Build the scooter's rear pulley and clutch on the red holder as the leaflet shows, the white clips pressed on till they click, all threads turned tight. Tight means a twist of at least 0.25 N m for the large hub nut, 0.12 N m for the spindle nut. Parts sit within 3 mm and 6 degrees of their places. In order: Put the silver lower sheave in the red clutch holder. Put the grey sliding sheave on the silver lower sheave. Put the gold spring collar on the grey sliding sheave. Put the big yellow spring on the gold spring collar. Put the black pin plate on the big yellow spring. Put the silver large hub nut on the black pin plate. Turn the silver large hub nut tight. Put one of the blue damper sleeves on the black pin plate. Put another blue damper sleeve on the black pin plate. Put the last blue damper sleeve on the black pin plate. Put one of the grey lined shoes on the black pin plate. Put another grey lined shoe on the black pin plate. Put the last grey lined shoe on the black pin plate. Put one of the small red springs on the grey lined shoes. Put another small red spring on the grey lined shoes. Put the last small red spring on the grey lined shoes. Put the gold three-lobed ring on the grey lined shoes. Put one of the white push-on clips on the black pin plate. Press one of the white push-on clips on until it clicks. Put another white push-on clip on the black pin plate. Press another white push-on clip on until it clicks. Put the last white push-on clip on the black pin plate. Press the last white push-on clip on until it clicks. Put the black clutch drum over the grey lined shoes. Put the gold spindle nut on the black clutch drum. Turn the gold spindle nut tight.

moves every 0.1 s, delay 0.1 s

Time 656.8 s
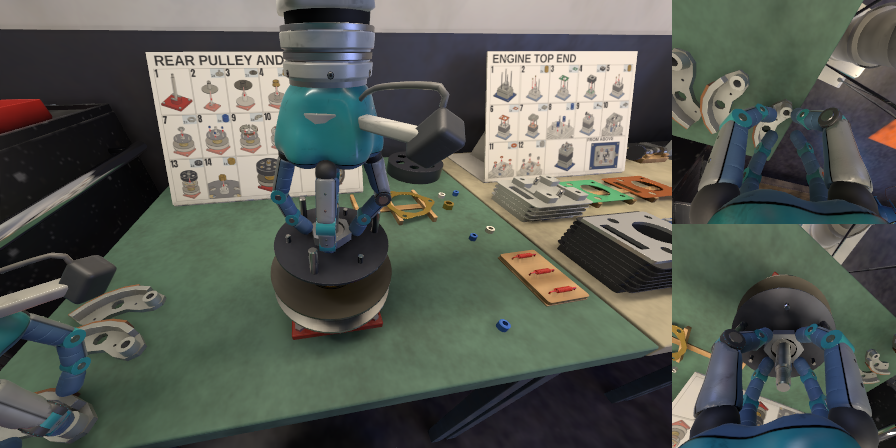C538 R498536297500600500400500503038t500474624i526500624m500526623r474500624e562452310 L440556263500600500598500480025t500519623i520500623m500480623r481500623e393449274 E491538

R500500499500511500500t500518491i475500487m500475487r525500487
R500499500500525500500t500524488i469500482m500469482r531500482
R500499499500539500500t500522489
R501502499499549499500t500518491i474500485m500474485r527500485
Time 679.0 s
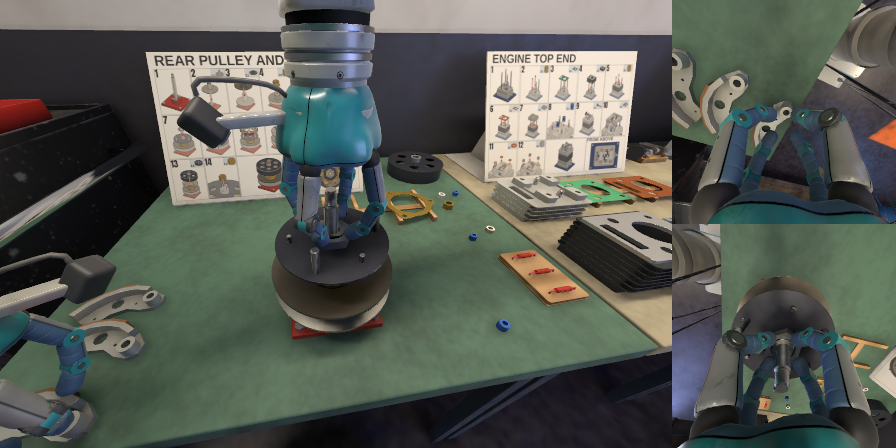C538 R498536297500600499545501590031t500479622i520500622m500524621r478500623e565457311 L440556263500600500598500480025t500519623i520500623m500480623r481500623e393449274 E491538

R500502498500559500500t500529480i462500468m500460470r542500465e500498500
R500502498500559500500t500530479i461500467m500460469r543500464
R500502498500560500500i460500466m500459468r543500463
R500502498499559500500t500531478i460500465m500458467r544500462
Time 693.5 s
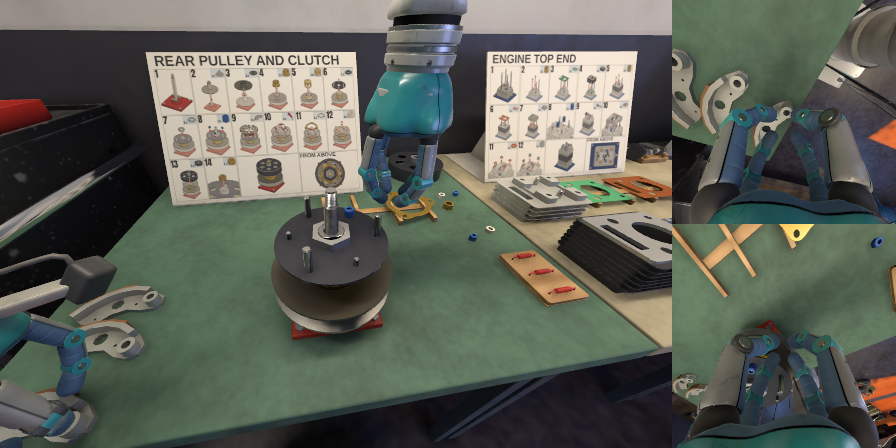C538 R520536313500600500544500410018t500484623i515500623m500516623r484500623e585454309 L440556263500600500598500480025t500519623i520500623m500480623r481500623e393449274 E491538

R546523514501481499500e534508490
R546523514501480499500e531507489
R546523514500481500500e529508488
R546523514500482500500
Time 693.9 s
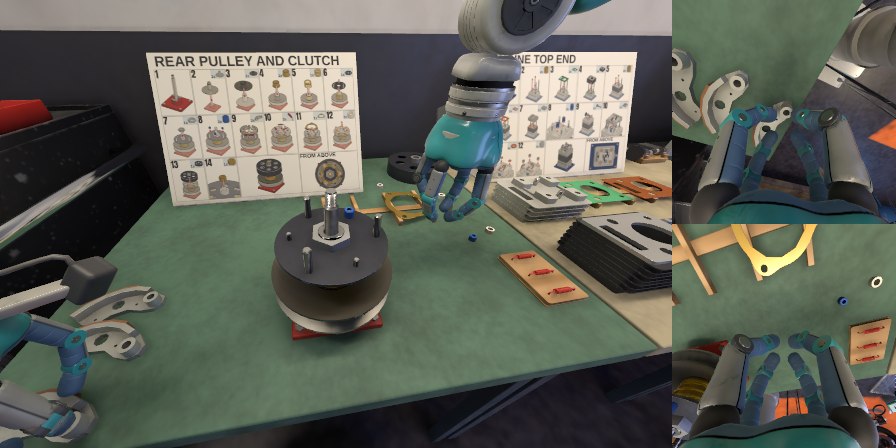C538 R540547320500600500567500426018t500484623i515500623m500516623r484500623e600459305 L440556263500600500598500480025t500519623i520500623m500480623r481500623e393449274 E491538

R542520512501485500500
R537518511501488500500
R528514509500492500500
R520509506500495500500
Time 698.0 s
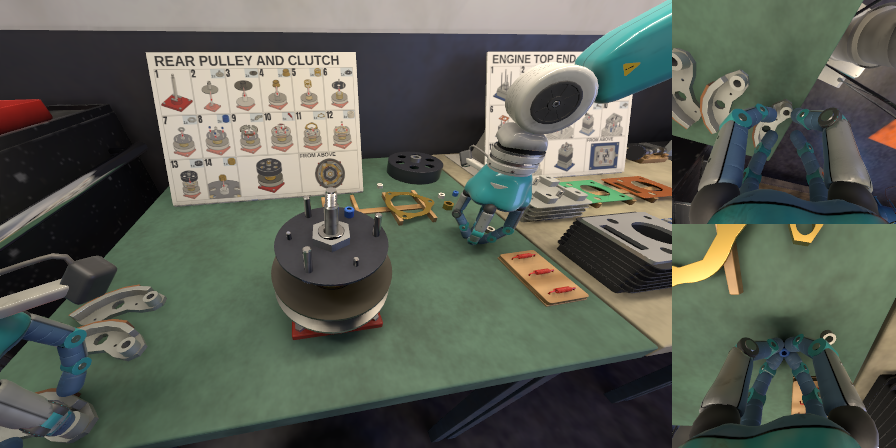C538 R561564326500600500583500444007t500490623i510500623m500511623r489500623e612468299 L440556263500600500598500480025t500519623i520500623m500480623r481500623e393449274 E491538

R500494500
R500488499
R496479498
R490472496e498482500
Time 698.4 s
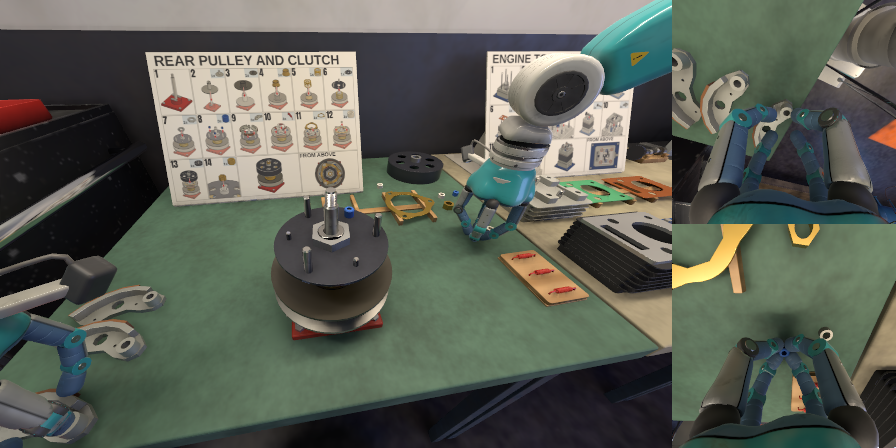C538 R560561326500600500583500444007t500490623i510500623m500511623r489500623e612466299 L440556263500600500598500480025t500519623i520500623m500480623r481500623e393449274 E491538

R479469491500501500500
R468470486
R460470484500502500500
R459473483
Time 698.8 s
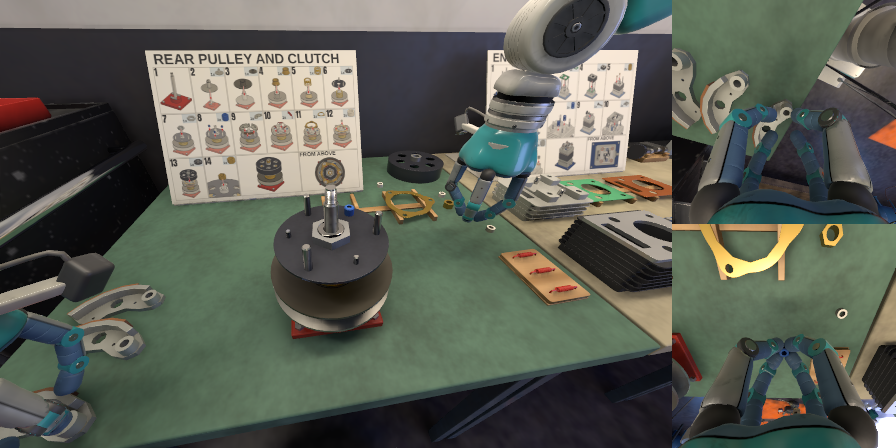C538 R550548321500600500582500443007t500490623i510500623m500511623r489500623e610459300 L440555263500600500598500480025t500519623i520500623m500480623r481500623e393448274 E491538

R458473483500502500500
R458474483500502500500
R458474483499502500500e468486511
R458474483499503500500
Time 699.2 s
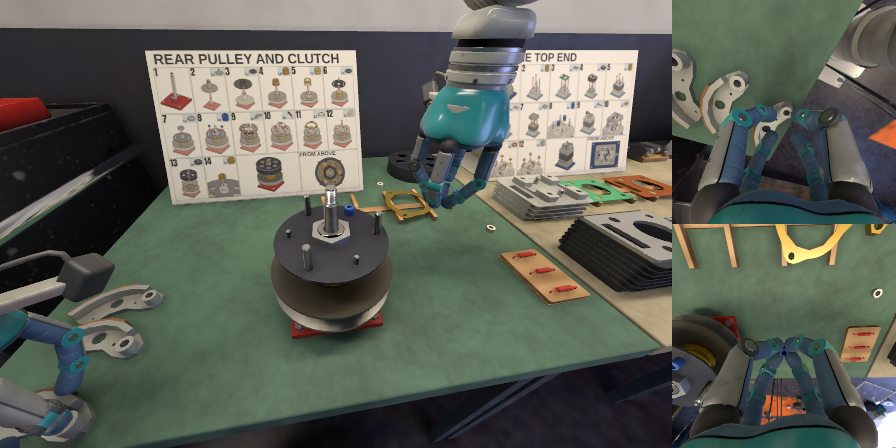C538 R531537314500600500580500440007t500490623i510500623m500511623r489500623e598454305 L440555263500600500598500480025t500519623i520500623m500480623r481500623e393448274 E491538

R457473483500503500500
R458474482500502500500
R457476482500502501500
R456481482500502500500
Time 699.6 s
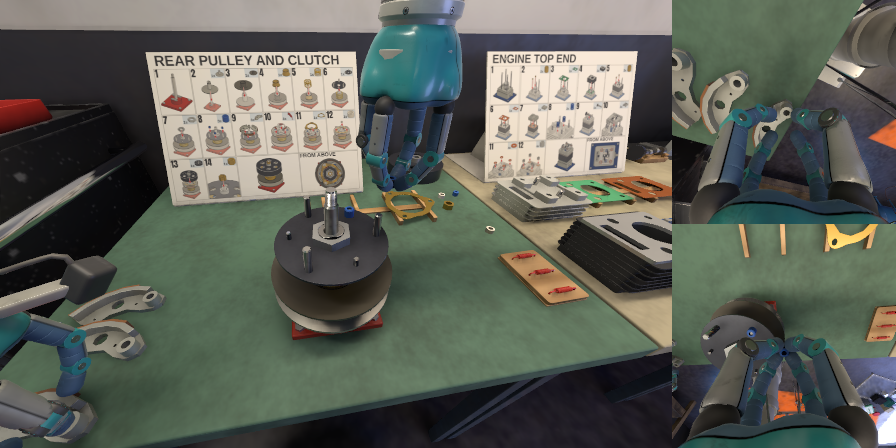C538 R513527307500600500578500437007t500490623i510500623m500511623r489500623e583449308 L440556263500600500598500480025t500519623i520500623m500480623r481500623e393449274 E491538

R455488482500502500500
R457495482500502500500
R463502485
R472508488500501501500
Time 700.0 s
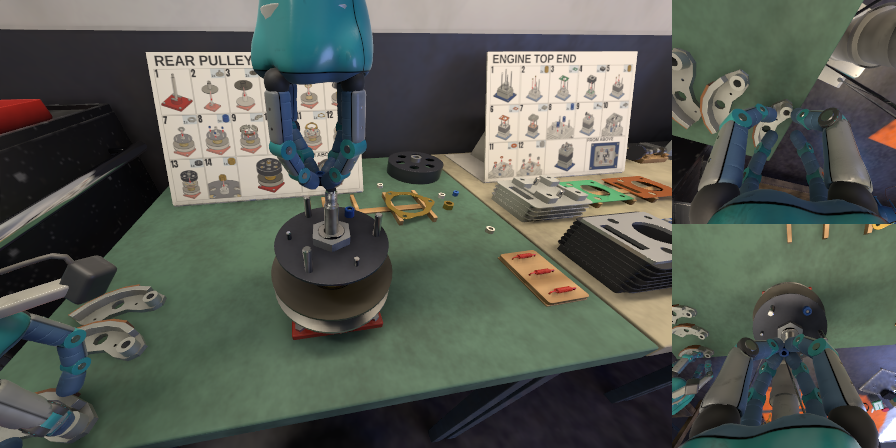C538 R494523299500600500576500435007t500490623i510500623m500511623r489500623e564448309 L440556263500600500598500480025t500519623i520500623m500480623r481500623e394449274 E491538

R483517492
R492524496e486512500
R497522498e491509500
R499515499e496510501
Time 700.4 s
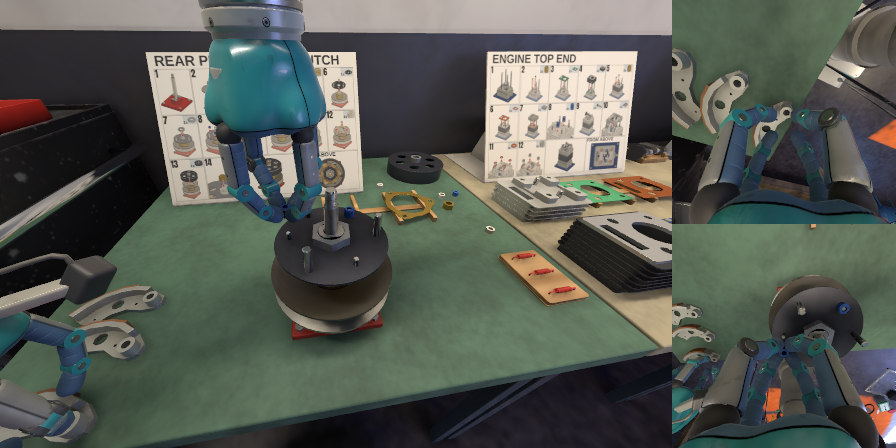C538 R487531296500600500575500434007t500490623i510500623m500511623r489500623e554452308 L440556263500600500598500480025t500519623i520500623m500480623r481500623e393449274 E491538

R500507499
hold
hold
hold
hold
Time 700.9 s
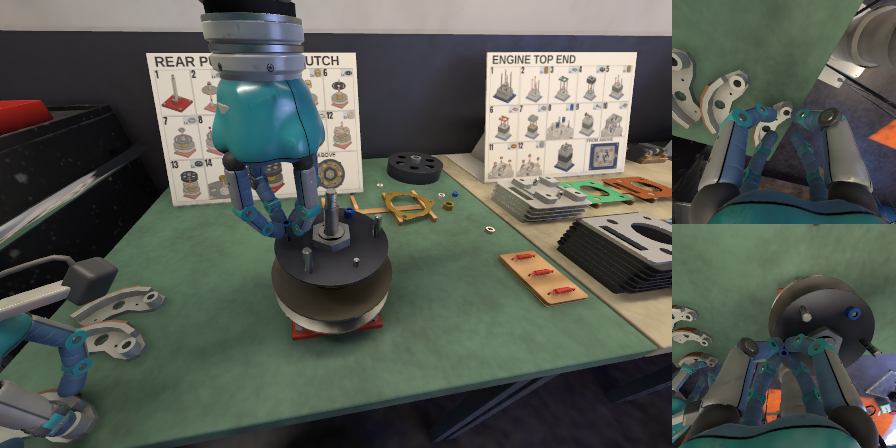C538 R487535296499600500575500434007t500490623i510500623m500511623r489500623e553455309 L440556263500600500598500480025t500519623i520500623m500480623r481500623e393449274 E491538

R501500499
R501501499
R501502499
R500502499
R500503499
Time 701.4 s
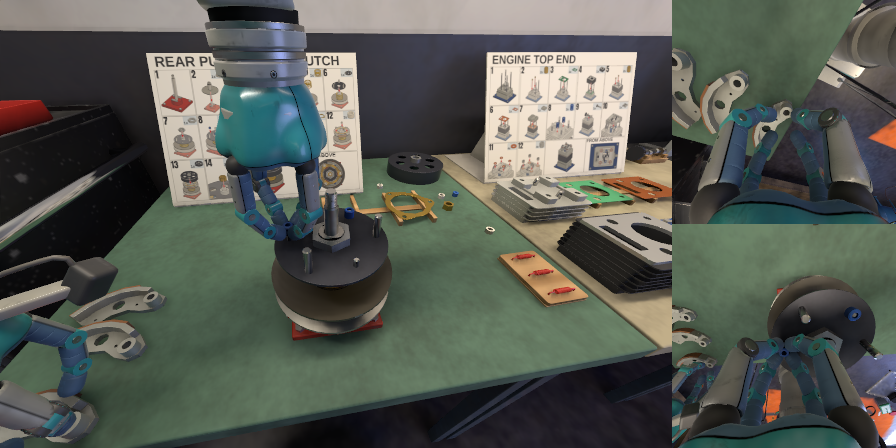C538 R487536296499600500575500434007t500490623i510500623m500511623r489500623e553455309 L440556263500600500598500480025t500519623i520500623m500480623r481500623e393449274 E491538

R500504499
R500504500
R500502500
hold
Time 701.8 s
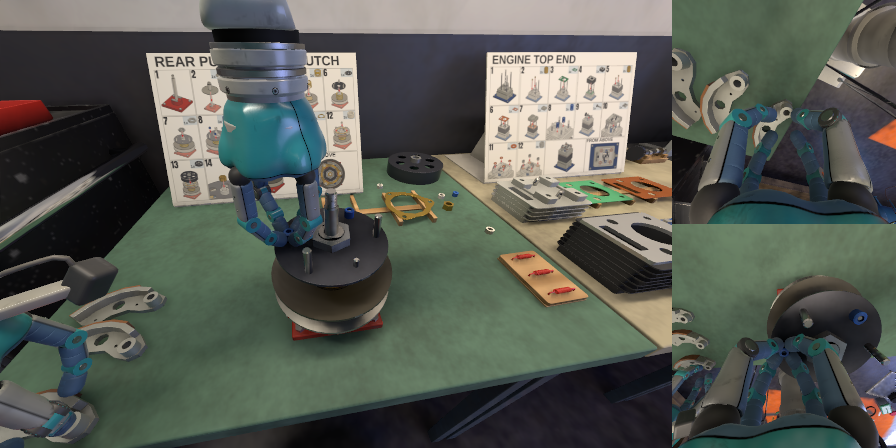C538 R487538296500600500575500434007t500490623i510500623m500511623r489500623e553457309 L440556263500600500598500480025t500519623i520500623m500480623r481500623e393449274 E491538

R500499499
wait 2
Rt500503499i496500498m500496498r504500498
Rt500501500i499500500m500499500r501500500
Rt500498500i502500500m500502500r498500500
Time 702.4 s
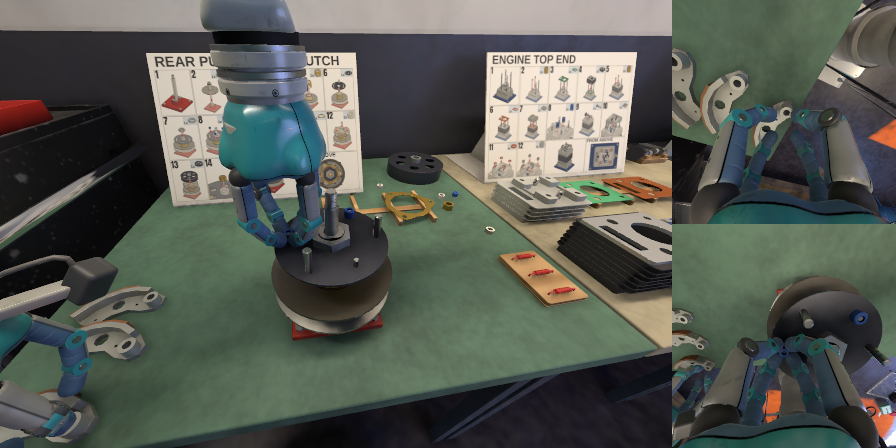C538 R487538296499600500575500434008t500490623i511500623m500511623r489500623e553457309 L440556263500600500598500480025t500519623i520500623m500480623r481500623e393449274 E491538

Rt500497500i503500500m500503500r497500500
Rt500497500i503500500m500503500r497500500
hold
Rt500498500i502500500m500502500r498500500
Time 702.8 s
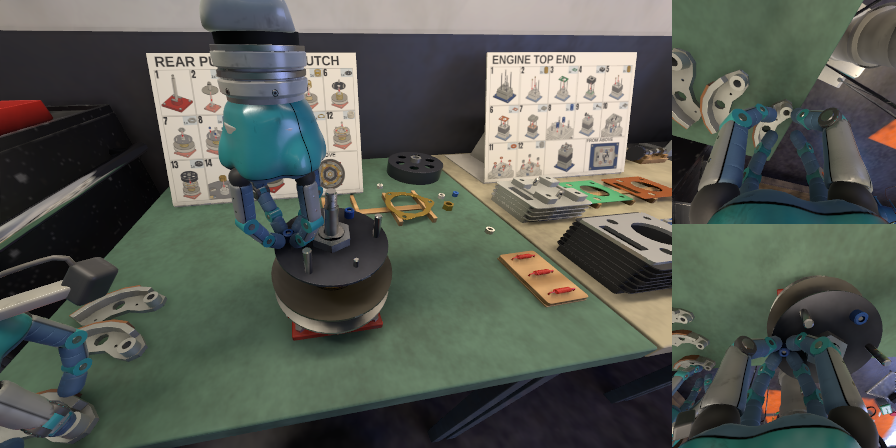C538 R487538296499600500575500434013t500487623i513500623m500514623r486500623e553457309 L440556263500600500598500480025t500519623i520500623m500480623r481500623e393449274 E491538

Rt500498500i502500500m500502500
R500496499
R500491499i501500500m500501500
R501484500
R501478500
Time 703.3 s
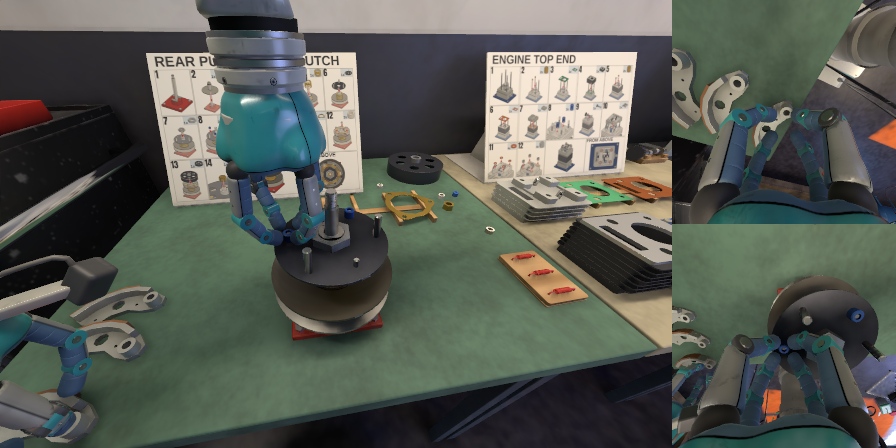C538 R487536296500600500575500434016t500485623i515500623m500515623r485500623e553456309 L440556263500600500598500480025t500519623i520500623m500480623r481500623e393449274 E491538

R502474501t500499500i501500500r499500500
R506472504
R514476510
R523484518500499499500
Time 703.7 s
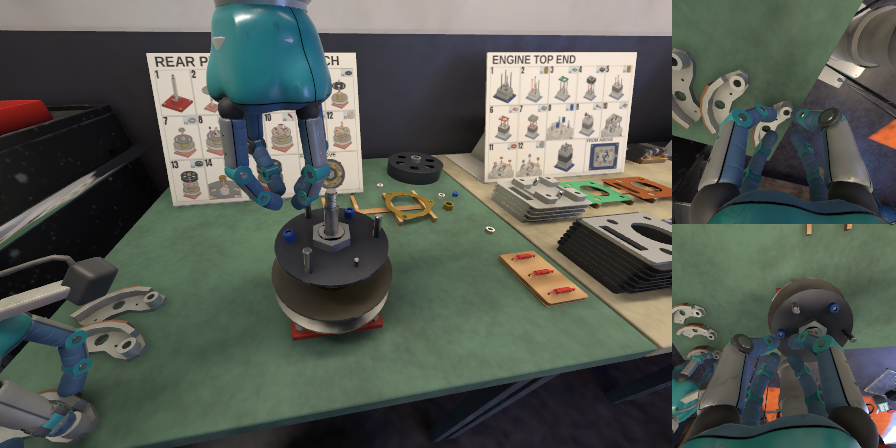C538 R489525298499600500575500434017t500484623i515500623m500515623r485500623e556450308 L440556263500600500598500480025t500519623i520500623m500480623r481500623e394449274 E491538

R531495525
R537504529500499500500
R539510531
R538514531501498500500
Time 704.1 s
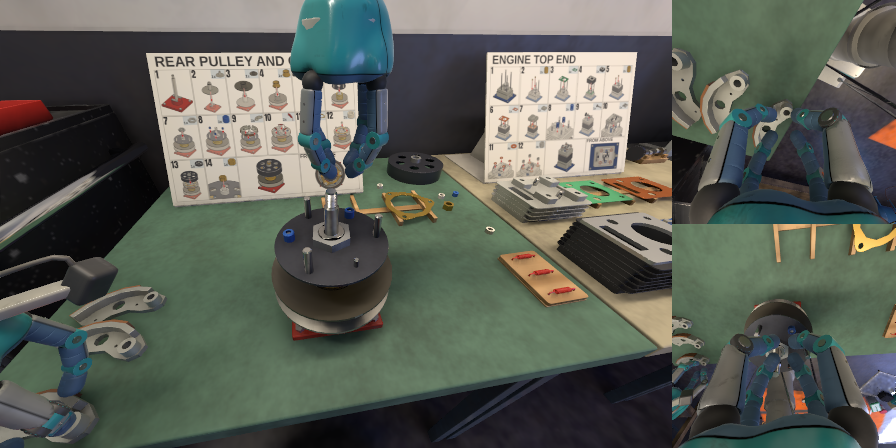C538 R503524310500600500576500435017t500484623i516500623m500515623r484500623e570449309 L440556263500600500598500480025t500519623i520500623m500480623r481500623e393449274 E491538

R537517530
R537518530500498500500e528510497
R538518530500498500500e526509496
R537517530501498499500
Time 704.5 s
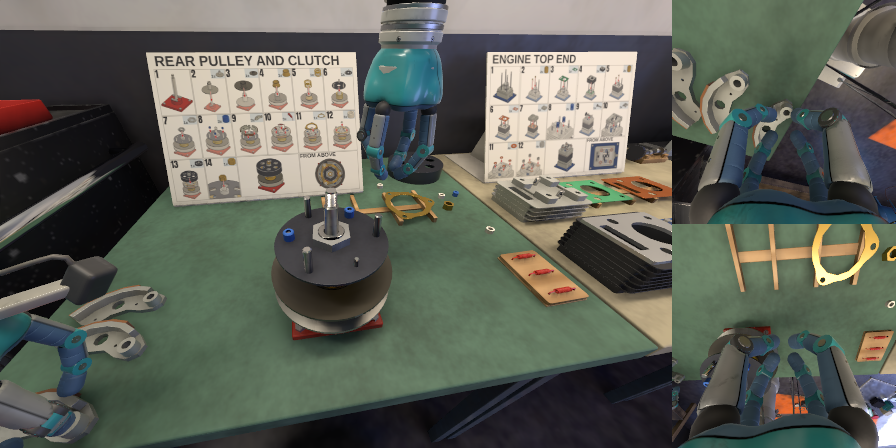C538 R519532323500600500578500438017t500484623i516500623m500515623r484500623e584453309 L440556263500600500598500480025t500519623i520500623m500480623r481500623e393449274 E491538

R537517530501498499500
R537518530
R538518530500498500500
R538518530
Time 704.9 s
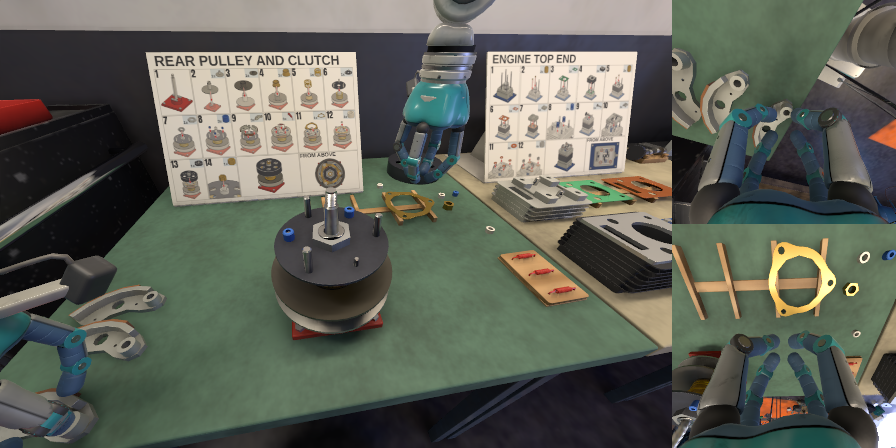C538 R536540337500600500580500440017t500484623i516500623m500515623r484500623e594458307 L440556263500600500598500480025t500519623i520500623m500480623r481500623e393449274 E491538

R537517529501498500500
R537517530
R537517530501499500500
R536517529500498500500
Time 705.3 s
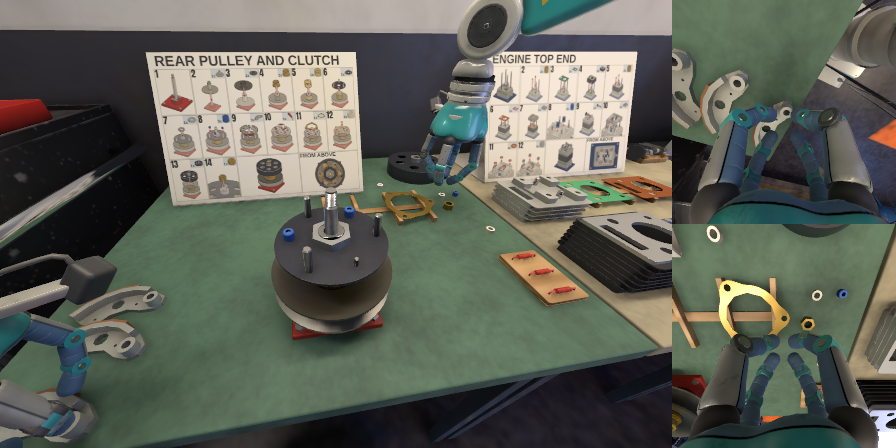C538 R552549351500600500581500442017t500484623i516500623m500515623r484500623e599465305 L440556263500600500598500480025t500519623i520500623m500480623r481500623e393449274 E491538

R534516527
R530515525
R525511520501499499500
R518507514
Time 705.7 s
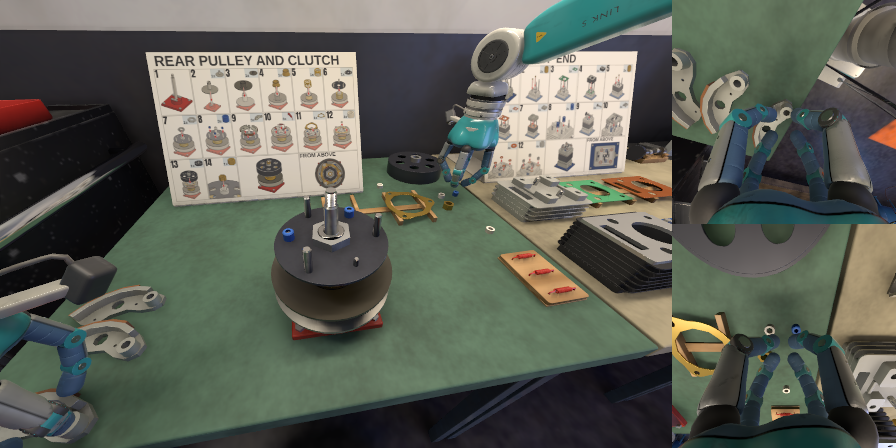C538 R566556363500600500582500443017t500484623i516500623m500515623r484500623e599472305 L440556263500600500598500480025t500519623i520500623m500480623r481500623e393449274 E491538

R511504508
hold
R501499500
hold
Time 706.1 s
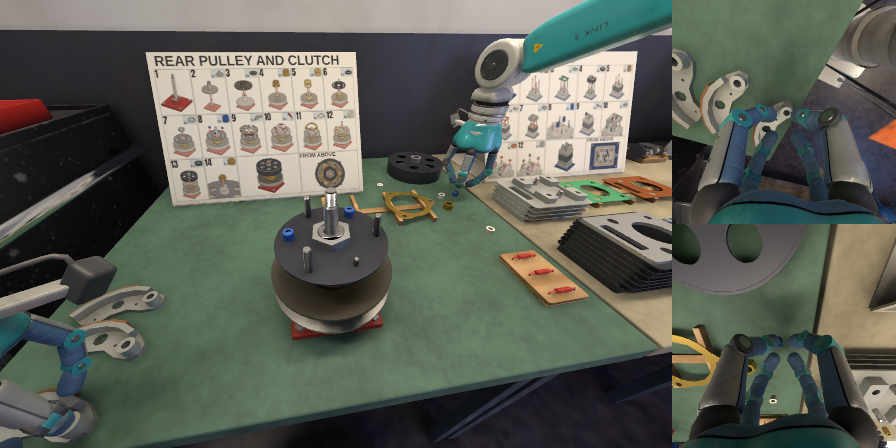C538 R570558366501600500583500444017t500484623i516500623m500515623r484500623e598476306 L440556263500600500598500480025t500519623i520500623m500480623r481500623e393449274 E491538

hold
R497503496t500498500i502500500m500503500r498500500
R494508493500500501500
R495511494
R498510497
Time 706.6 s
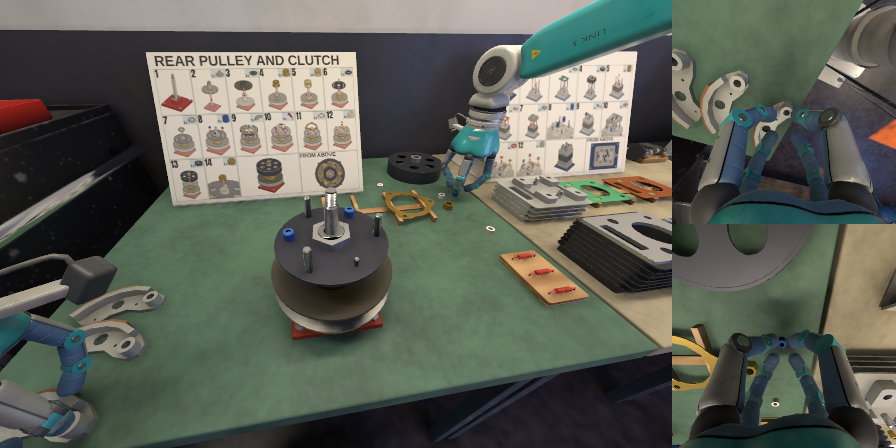C538 R569561364500600500583500444021t500483623i517500623m500517623r483500623e598476306 L440556263500600500598500480025t500519623i520500623m500480623r481500623e393449274 E491538

R500507499
R501505499
R500502499
hold
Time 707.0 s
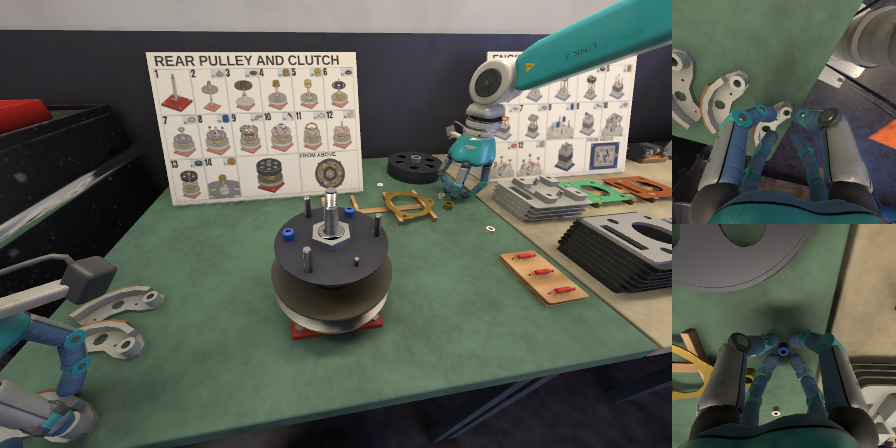C538 R569564364500600500583500444022t500482623i517500623m500518623r483500623e597479306 L440556263500600500598500480025t500519623i520500623m500480623r481500623e393449274 E491538

hold
hold
R500499500m500500501r499500501
R500500500
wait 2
R500501499t500504500i496500500m500495500r505500500
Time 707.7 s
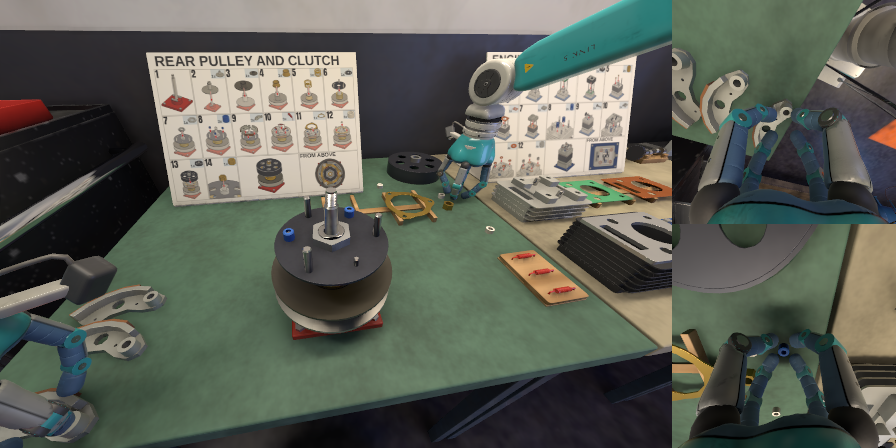C538 R568564364500600500583500444022t500482623i517500623m500518623r483500623e597479306 L440556263500600500598500480025t500519623i520500623m500480623r481500623e393449274 E491538

hold
Rt500504500m500495500r505500500
Rt500504500i496500500m500495500r505500500
Rt500504500i496500500m500495500r505500500
Rt500504500i496500500m500495500r505500500
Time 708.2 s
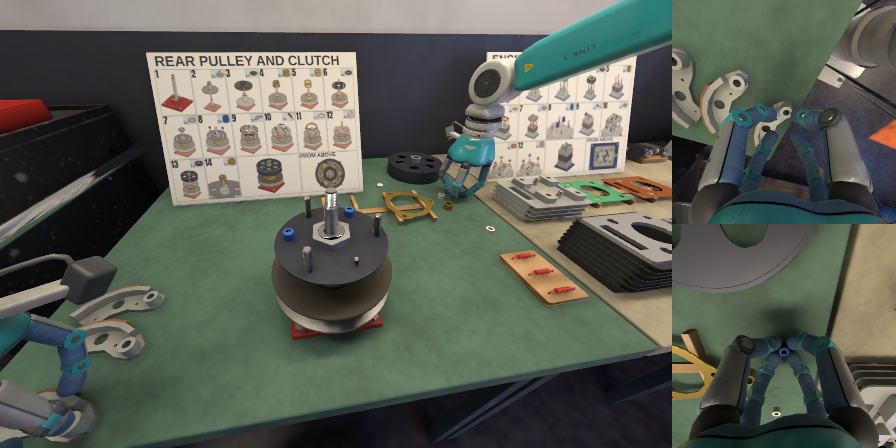C538 R568564364500600500583500444013t500487623i514500623m500513623r487500623e597479306 L440556263500600500598500480025t500519623i520500623m500480623r481500623e393449274 E491538

Ri495500500r505500500
Rt500502499i497500498m500496498r504500498
Rt500505496i492500495m500491494r509500494
hold
